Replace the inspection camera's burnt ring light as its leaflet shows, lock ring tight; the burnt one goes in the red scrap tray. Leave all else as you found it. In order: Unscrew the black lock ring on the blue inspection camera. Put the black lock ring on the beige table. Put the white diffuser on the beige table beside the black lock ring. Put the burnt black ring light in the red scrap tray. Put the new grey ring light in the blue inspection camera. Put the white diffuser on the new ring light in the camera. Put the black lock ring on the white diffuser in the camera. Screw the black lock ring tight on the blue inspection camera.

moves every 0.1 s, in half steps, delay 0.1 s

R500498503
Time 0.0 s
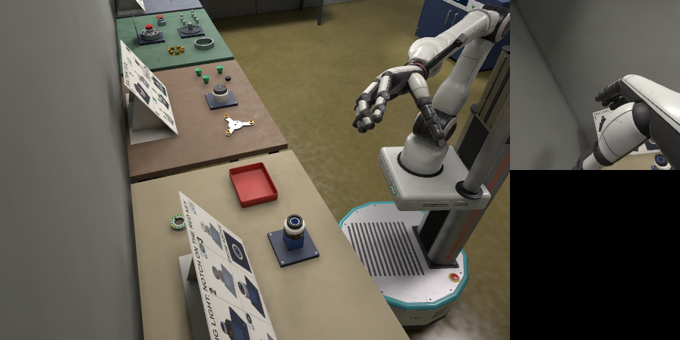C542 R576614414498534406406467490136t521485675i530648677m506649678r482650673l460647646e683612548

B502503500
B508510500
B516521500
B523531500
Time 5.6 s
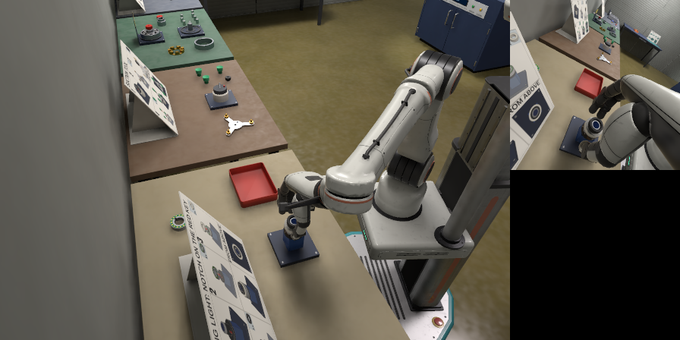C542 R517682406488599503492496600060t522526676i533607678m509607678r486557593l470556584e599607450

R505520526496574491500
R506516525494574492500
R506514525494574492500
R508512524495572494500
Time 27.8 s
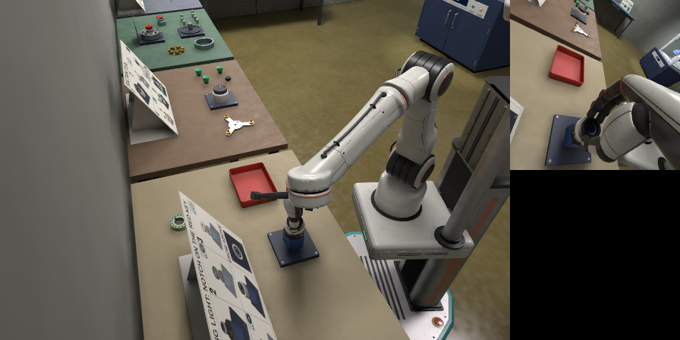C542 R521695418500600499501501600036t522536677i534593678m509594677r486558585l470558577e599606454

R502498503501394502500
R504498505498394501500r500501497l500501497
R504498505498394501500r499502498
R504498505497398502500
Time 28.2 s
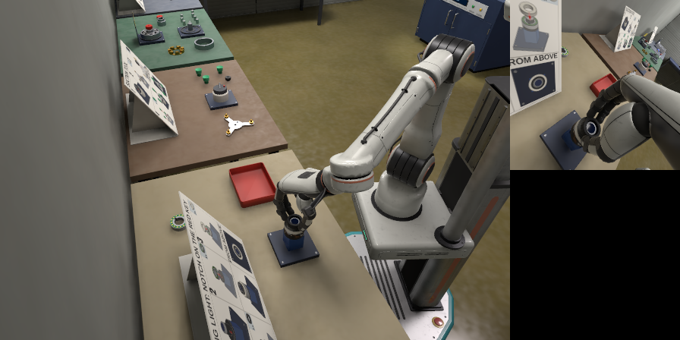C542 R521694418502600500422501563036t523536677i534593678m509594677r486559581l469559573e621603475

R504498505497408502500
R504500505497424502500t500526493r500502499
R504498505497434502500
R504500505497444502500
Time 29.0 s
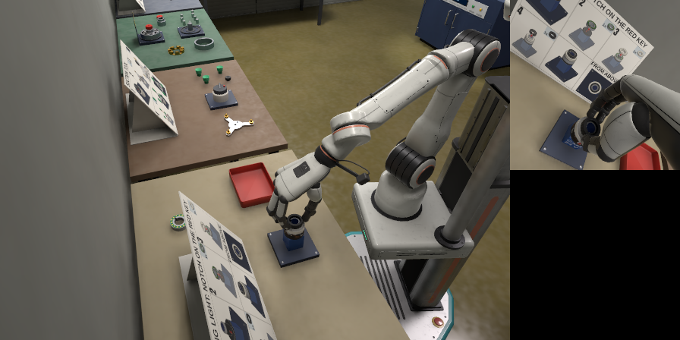C542 R521694418500600501407500464036t523537677i534594678m509594678r486561580l469559572e639607482

R501500504497460500500
R501500504497460500500t499525493
R501500504499458498500
R501500504499454498500
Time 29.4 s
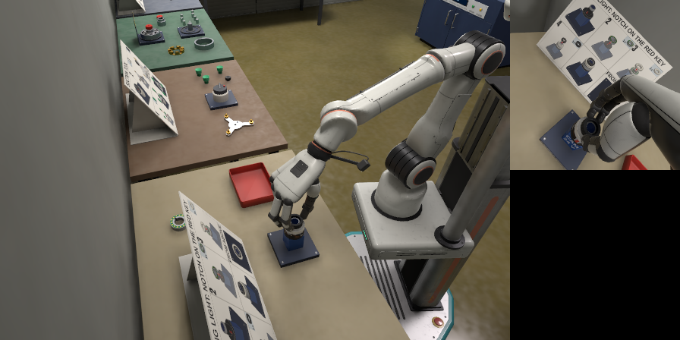C542 R521694418500600500419500441036t523537677i534594678m509595678r486561580l469559572e638606479

R501500504499452498500
R501500504499450498500
R498500504499444498500
R498500504498436497500
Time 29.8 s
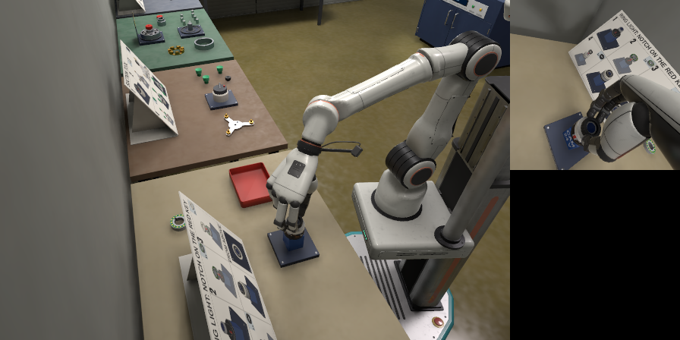C542 R522694418499600501446500416036t521538676i534594678m509595678r486561580l469559572e632604474

R498500504498428497500
R500498503499420498500
R500498503500414497500
R497500502499422496500
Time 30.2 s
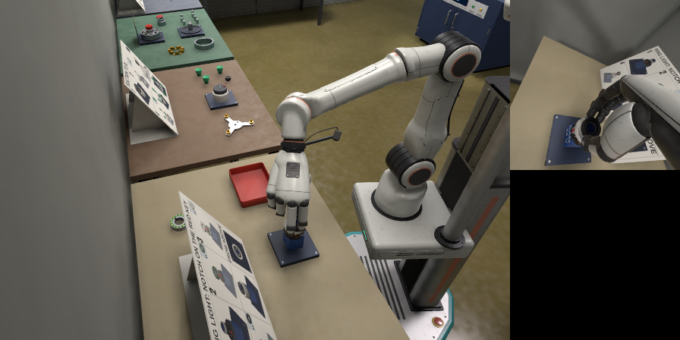C542 R522694418498600500497500400036t521538676i534594678m509595678r486561580l469559572e616603470

R498500501499438496500
R498498501500462497500
hold
hold
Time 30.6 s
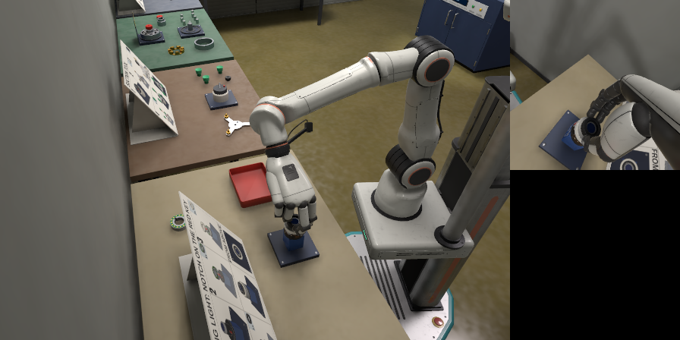C542 R521694418499600499543500410036t521538676i534594678m509595678r486561580l469559572e601604467

Rt500522494i498489497m500488496
R501498502502502499500t500510498i499495499m500495498
R501498502502504499500t500499500i500501500m499500500
R501498502500508500500m500501500
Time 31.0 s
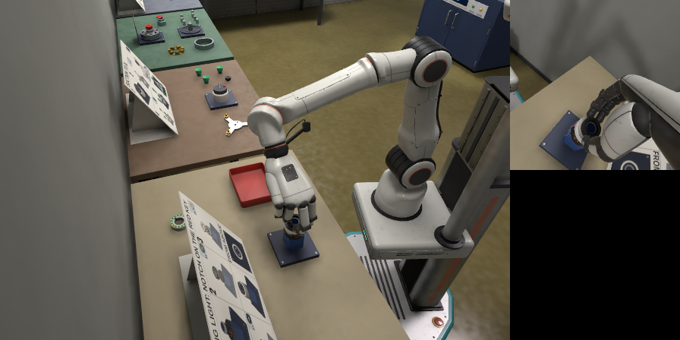C542 R521694418500600500543500410036t521537676i534594678m509595678r486561580l469559572e600604467

R500498503500524500500t500499500i500502500m500502500
R500498503500544500500t500498500i500502500m500502500
R501498502500566500500t500496500i500504500m500503500
R503498500500580503500t500493500i500509500m500507500r500497504l501497504
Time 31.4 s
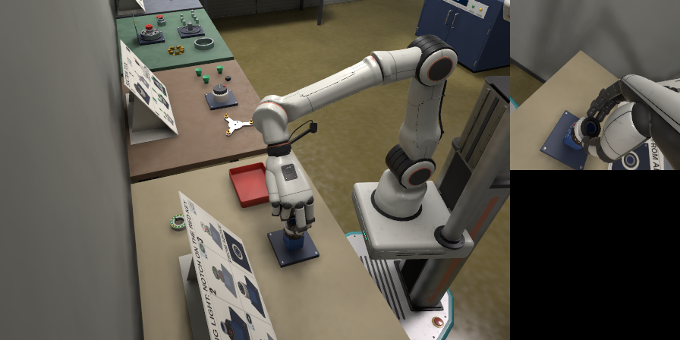C542 R521694418501600501519500402042t521535677i534597678m508598678r486561580l469559572e609603469

R504498502500582503500i499508500m500506500r500498504l501497508
R504496502500578503500i499505500r500497509l500498505
R501496502499572506500i499500500r500500506l500499503
R501496502499564506500i500499500r500499504l501500502
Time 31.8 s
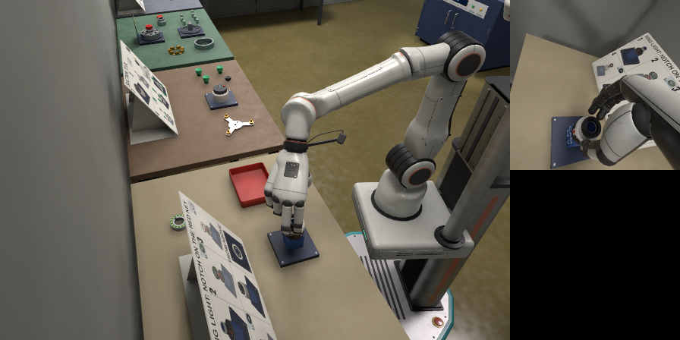C542 R521694418502600500460501408055t521529677i534605678m508605678r486558587l469556579e628604473

R501498502500556503500r500500503
R503498500501550502500r500500503l501500502
R503498500502546503500r500500503l500500502
R500498500501544504500r500500503l500500503
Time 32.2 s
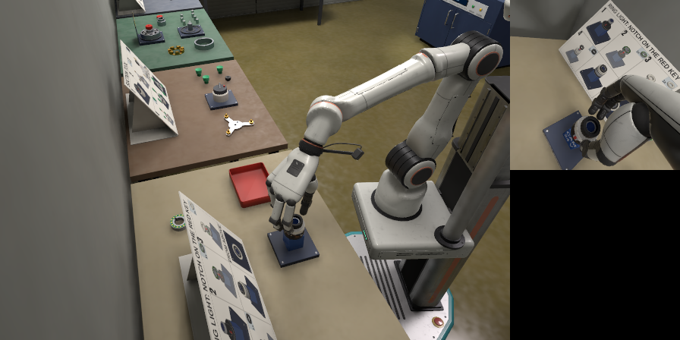C542 R521694419502600500429501430055t521528677i534604678m508605678r486558590l470556581e635605476

R500498500500542503500r500499502
R500498500501540502500l501500502
R501500502501540502500r500499501
R500500500501542502500
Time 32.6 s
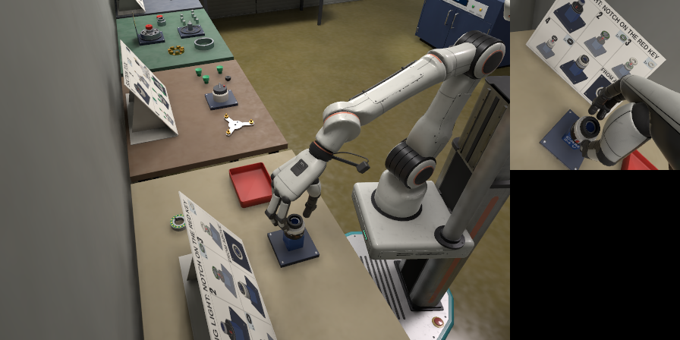C542 R521694419501600500410500456055t521528677i534604678m508605678r486557593l470556584e639607481

R500498500501544502500
R500498500503546500500
R501500502503554500500
R500500500503564500500
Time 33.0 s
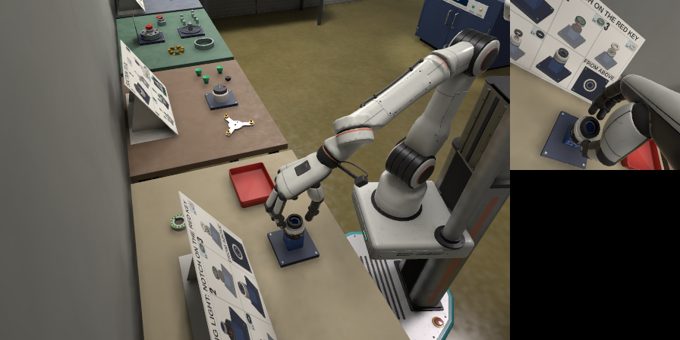C542 R521694418500600499401500488055t521528677i534604678m508605678r486557594l470556584e637606484

R498498501503570500500
R498498501502582499500
R500500500502596499500
R499502498503604498500
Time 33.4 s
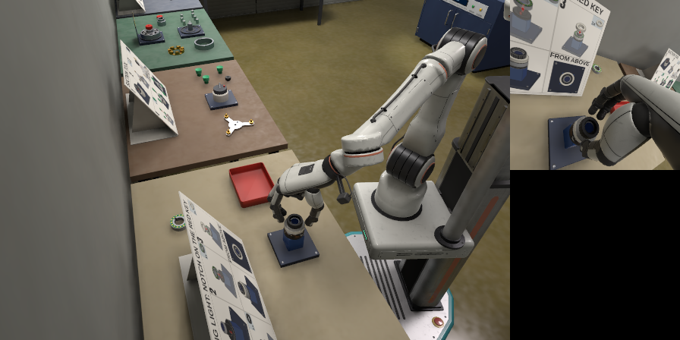C542 R521694419499600498413500550055t521528677i534604678m508605678r486557594l470556584e622603476

R499502498503606498500
R500502500503608498500
R501502502502606496500
R501502502502606496500
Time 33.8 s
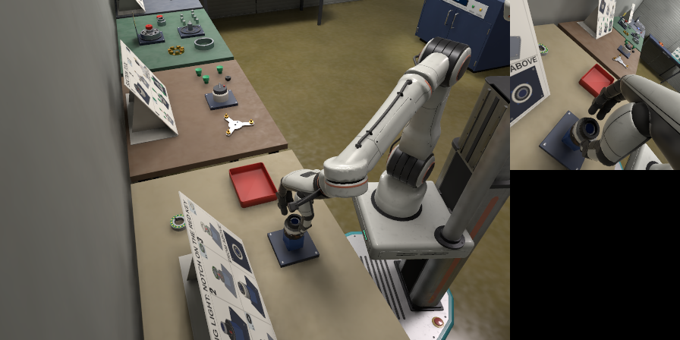C542 R521694418498600499466501594055t521528677i534604678m508605678r486557594l470556584e608604462

R500502503502606496500
R500502500500608497500
R500502500498606497500
R501502502498606497500
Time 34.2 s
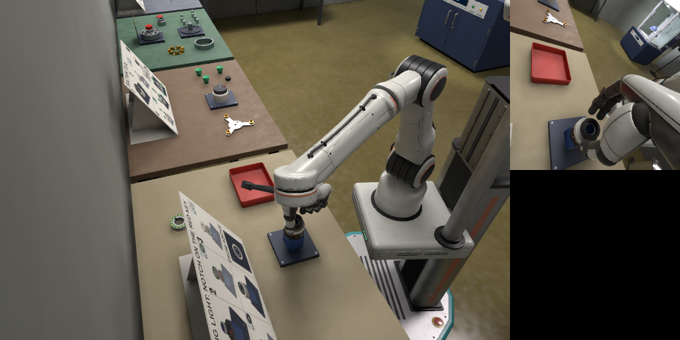C542 R521694418498600500545500589055t521528677i534604678m508605678r486557594l470556584e591609450

R502500503499604498500
R501500502499586498500
R501498502498566497500
R501498502496536498500
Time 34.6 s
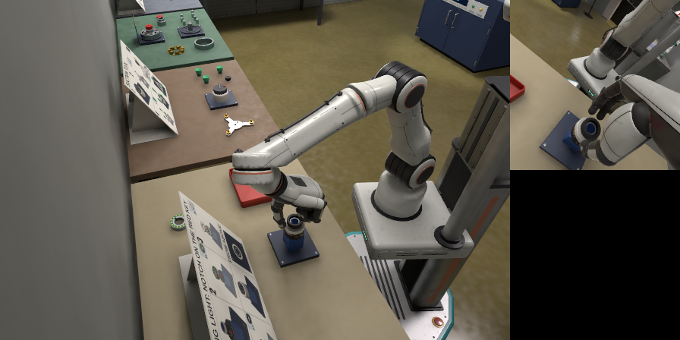C542 R521694418499600501596500529055t521528677i534604678m508605678r486557594l470556584e580612451

R502498503497514500500
hold
hold
Rt500502500i500498500m501498500
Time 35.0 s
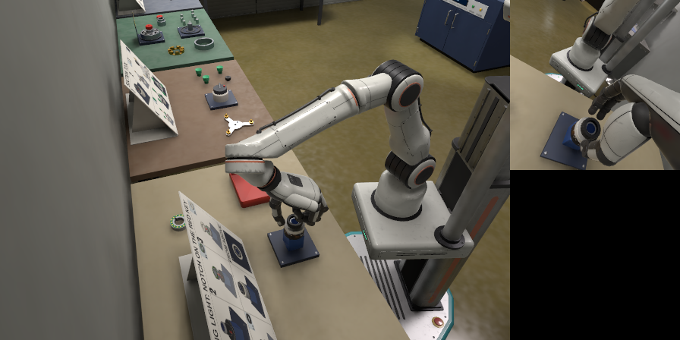C542 R521694418500600500598500518055t521528677i534604678m508605678r486557594l470556584e580612452

R501498502500498500500t500508500i500492500m501492500
R501498502500496500500t500512500i500488500m500487500
R501498502500492500500t500507500i500493500m500493500
R504498502498474501500t501506499i500497499m500497499r500500499l500500499
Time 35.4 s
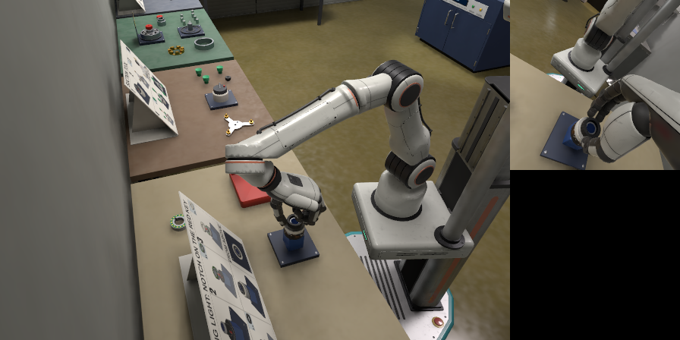C542 R521694418500600500598500521038t521536677i534595678m509596679r486557594l470556584e580612452

R502500503498454501500t501514496i499495498m500494497r500500496l500500497
R501500502500426500500t502523493i498491497m499490495l501500496
R501498502502404499500t502524493i499491497r500500496l501501496
R504498502501394502500t501524493i499490497m500489496r500500496l501501496
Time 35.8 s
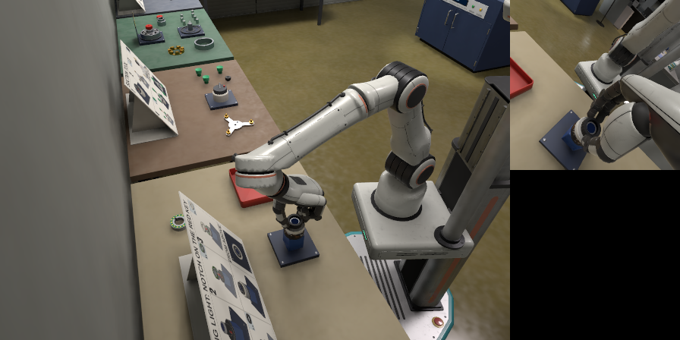C542 R521694418500600499580500560036t522538676i533594677m508595677r486557590l470556581e582612450

R504498502501394502500t501524494r500500496
R502496503501396502500r500501496l500501497
R502496503501394502500i498490498r500501496l500501497
R504498505501394502500
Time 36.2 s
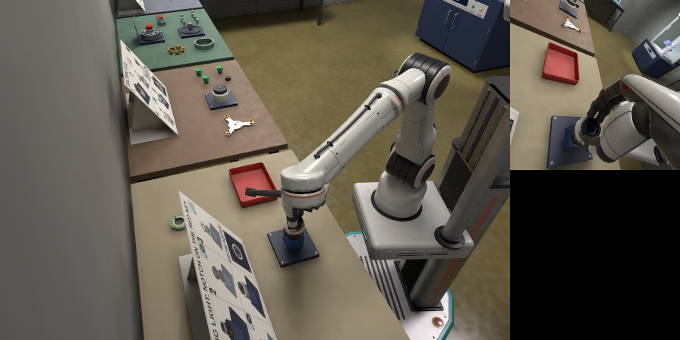C542 R521694418501600499511501599035t522537676i534593677m509595677r486557586l470557577e595607452

R504498505501394502500r499501496l500501497
R504498505500396503500
R504498505500394503500
R504498505498398501500t500525493r500502498l500501498
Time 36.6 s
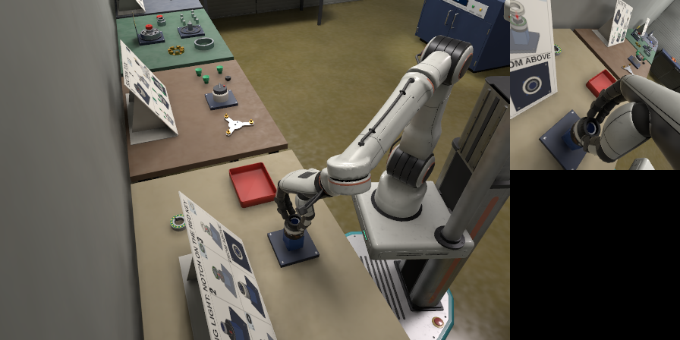C542 R521694418501600500435501576035t523537676i533593677m509594677r486558581l469559574e612603466

R504498505498400501500
R502498506497412502500
R504500505497422502500t499524493r499502499
R502500506497434502500
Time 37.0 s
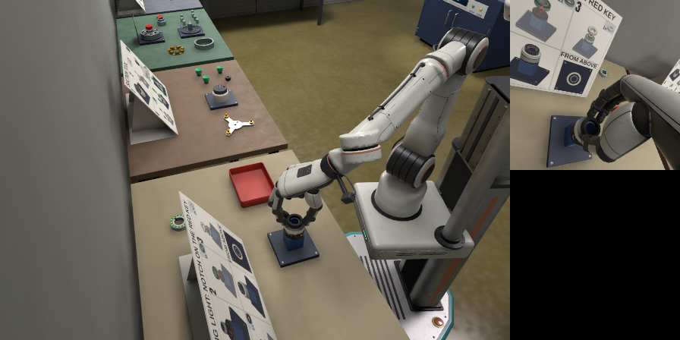C542 R521694418501600501401501514035t523538676i534594678m509594677r486560580l469560572e629604482

R502500506496444501500
R502500506496452501500
R501500504496456501500
R501500504497460500500
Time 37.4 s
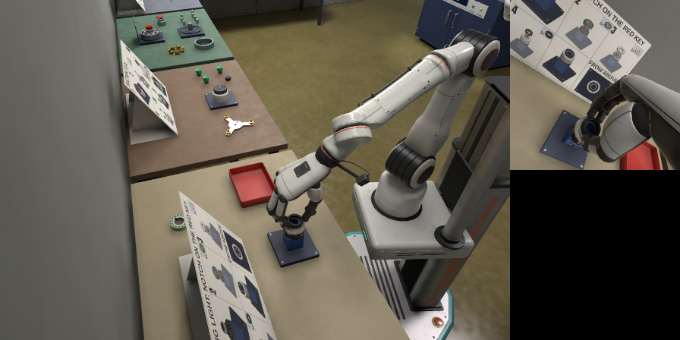C542 R521694418500600501405500468035t522538676i534594678m509595677r485561579l469560572e638607483

R501500504497462500500
R501500504497462500500t498523494
R499500506497460500500
R499500506499458498500
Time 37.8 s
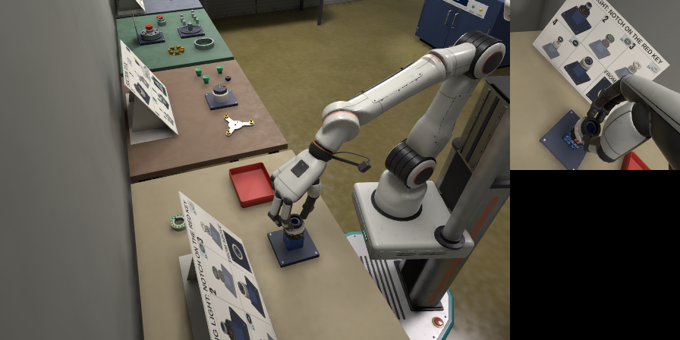C542 R522694418499600501417500444035t521538676i534594678m509595677r485561579l469560572e639606480

R498500504499456498500
R498500504499452498500
R498500504496448498500
R498500504498444497500
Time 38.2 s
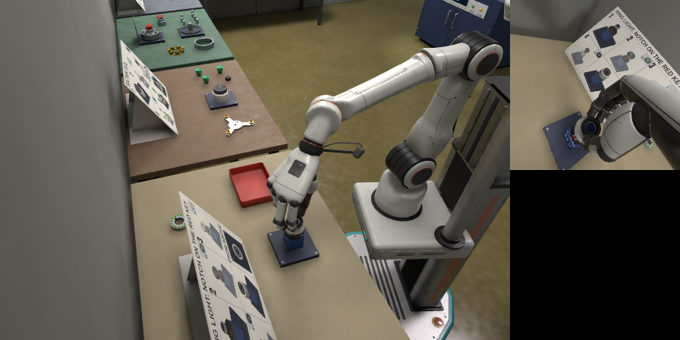C542 R522694418499600500447500415035t520539676i534594678m509596677r485561579l469560572e632604474

R498500504499438498500
R497500502499430498500
R498500501499420496500
R498500501499414496500
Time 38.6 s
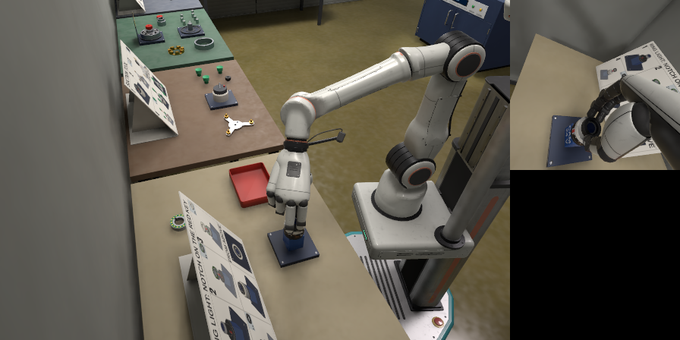C542 R522694418498600500497500400035t519539676i534594678m509596678r485561579l469560572e616603470

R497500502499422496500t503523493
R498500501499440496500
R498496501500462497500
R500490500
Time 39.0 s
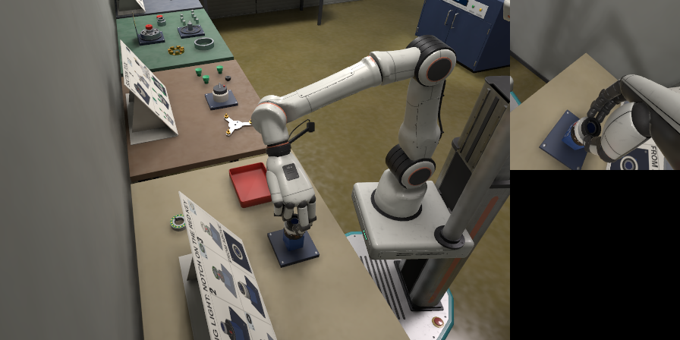C542 R521694419499600499541500409035t519539676i534594678m509596678r485561579l469560572e603604468

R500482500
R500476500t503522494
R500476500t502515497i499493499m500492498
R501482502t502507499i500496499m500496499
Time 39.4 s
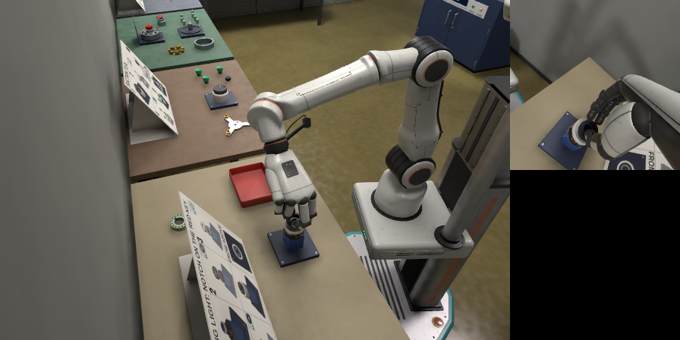C542 R521690418499600500544500410007t522557671i532585676m509586674r485561579l469560572e601604467

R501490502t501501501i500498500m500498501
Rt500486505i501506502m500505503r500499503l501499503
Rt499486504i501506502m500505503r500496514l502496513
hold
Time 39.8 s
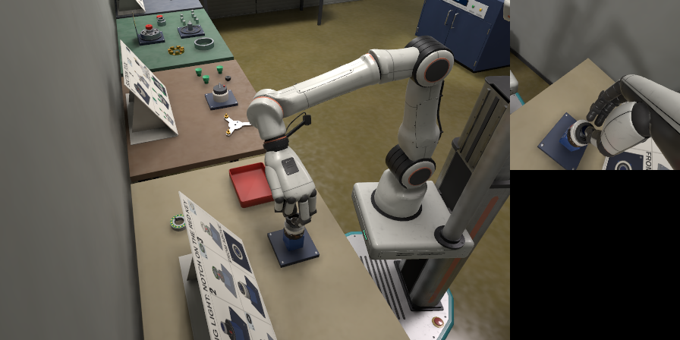C542 R521689418500600500543500410017t522550675i533588677m509588677r486560581l469559573e601604467

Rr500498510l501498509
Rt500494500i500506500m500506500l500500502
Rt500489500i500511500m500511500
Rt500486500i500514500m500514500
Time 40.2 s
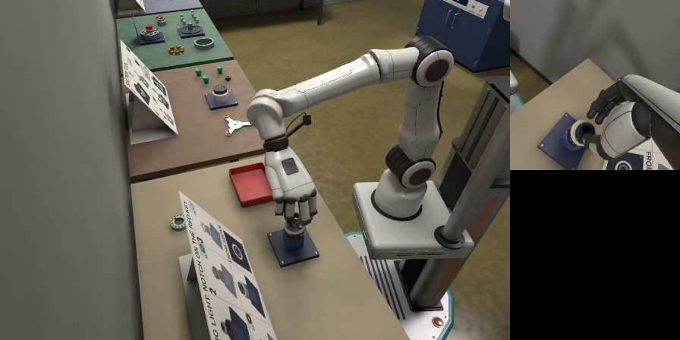C542 R521689418500600500543500410033t521540676i533594678m509594678r486557594l470555585e601604467

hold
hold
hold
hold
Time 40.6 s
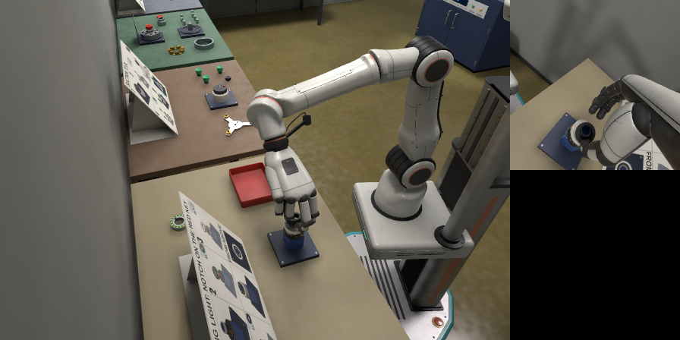C542 R521689418500600500543500410057t521527676i534606678m509606678r486557594l470556585e601604467

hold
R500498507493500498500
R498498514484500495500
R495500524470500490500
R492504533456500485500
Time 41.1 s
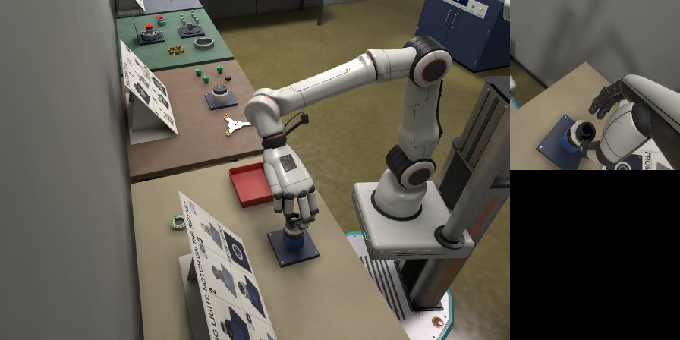C542 R521688420502600491543491410057t521527676i534606678m509606678r486557594l470556585e600604468

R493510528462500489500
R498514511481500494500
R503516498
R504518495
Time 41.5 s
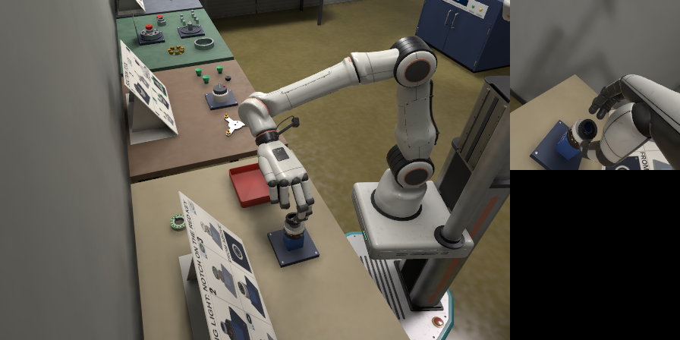C542 R520691422509595470542469415057t521527676i534606678m509606678r486557594l470556585e593606470

R504514495502500499500
R503508498
hold
R501500502
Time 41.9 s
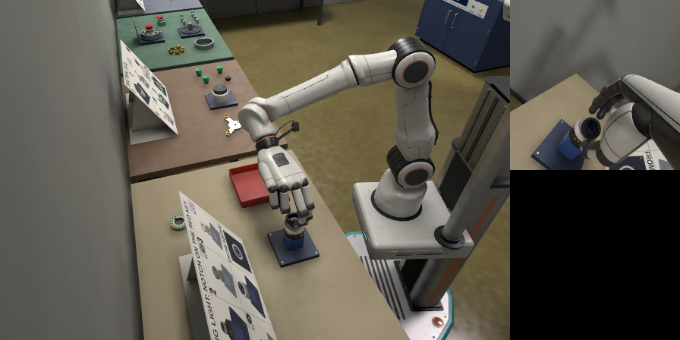C542 R521693421509595470542469415057t521527676i534606678m509606678r486557594l470556585e592606469

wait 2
R503500500t500502500m500499500
Rt500508500i500494500m500493500
Rt500513500i500489500m500488500
R501500502i500489500m500488500
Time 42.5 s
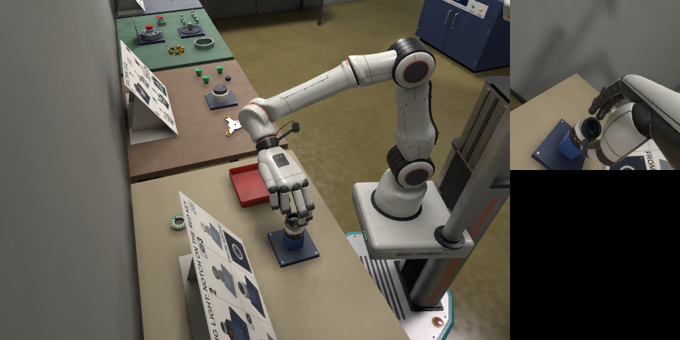C542 R521694421509595470542469415049t521532676i534603678m509602678r486557594l470556585e592606469

Rt500499500i500501500m500499500
Rt501506498i500500499m500497498r500500498l500500498
R501498502t502516495i499495498m500493496r500500496l501500496
R501494502t502523494i499490498m499489496r500500496
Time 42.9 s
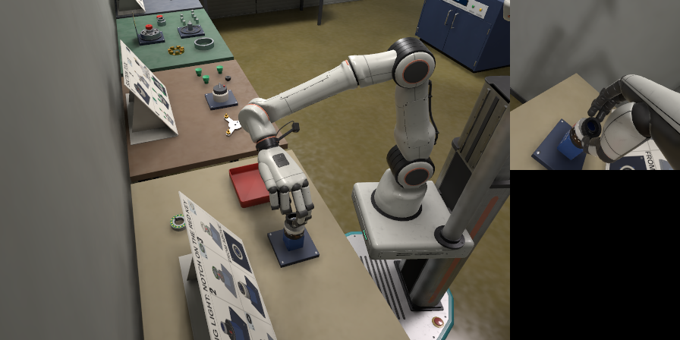C542 R521694421509595470542469415038t522538676i533597677m509598678r486557592l470556583e592606469

R501488502t501520495r500500496l501501496
R501482502506500501500t501520495i499491498m499487496r500500496l501501496
R504476495526500508500i499490498m500486496r500501496
R506472488544500515500t500520495r500501496l500501497
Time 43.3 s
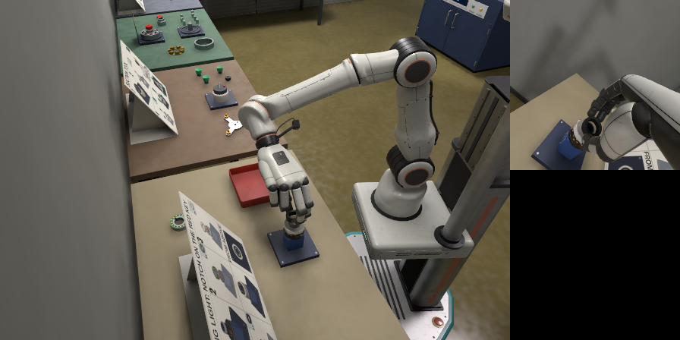C542 R520691422509596474542473413036t522539676i533596677m508597677r486557587l470557578e593606469

R506474488540500513500r500501496l500501497
R504482492524500509500
R502492499512500506500t501519495i499494498m500489496r500501496l500501497
Rt500514497i499496499m500491497l500501497
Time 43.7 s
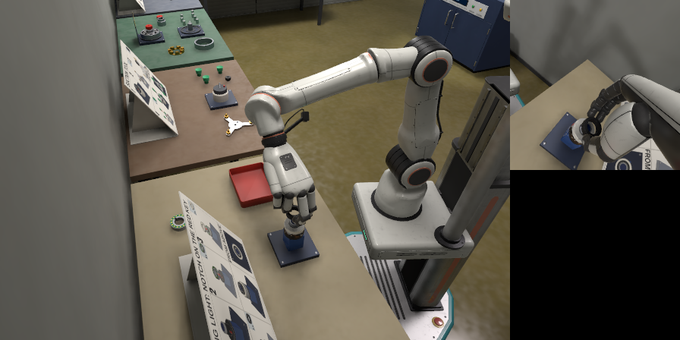C542 R521687421500600500543500410036t521539676i534594677m509597678r486558583l470558575e601604467

Rr500502498
Rr499502499l500501499
R502498499499500498500t500514497m500492497r499502499
R502498483501508494500t500512498i500497500m500493498r499502499
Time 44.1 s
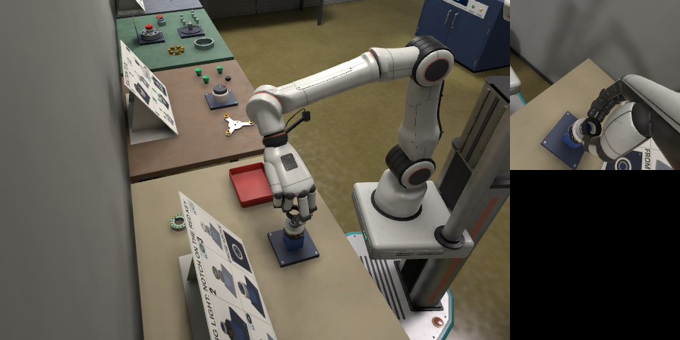C542 R521687421500600500543500410036t521538676i533595677m509597678r486560580l469559572e601604467

R502500463505518486500t500510498i500498500
R505506436508536477500
R505516416508554471500t500511497i499497499
R508526407504562475500t500514497i499494499m499490498
